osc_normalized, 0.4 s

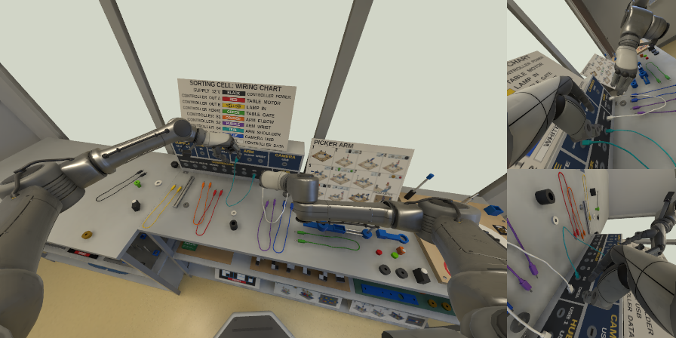R 623 -94 958, 73 -16 -67, 23 97 1, 11, tips 15 31 134, 16 70 135, 7 47 80, -11 44 71. L 679 65 1039, 10 -34 -94, -16 92 -35, 17, tips 15 -27 134, 16 -74 136, 7 -47 80, -11 -43 71. Base. Camera 138 -3 1499, 72 -2 -70, -3 -100 0

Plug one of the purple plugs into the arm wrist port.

[-0.116, -0.112, -0.188, -0.006, -0.007, -0.026, 0.77, 0.000, 0.000, 0.000, 0.000, 0.000, 0.000, 0.000, 0.000, 0.000, 0.000, 0.000, 0.000, -0.063, -0.035, -0.003, 0.068, 0.421, 0.036, 0.67, 0.000, 0.000, 0.000, 0.000, 0.000, 0.000, 0.000, 0.000, 0.000, 0.000, 0.000, 0.000, 0.000, 0.000, 0.000]
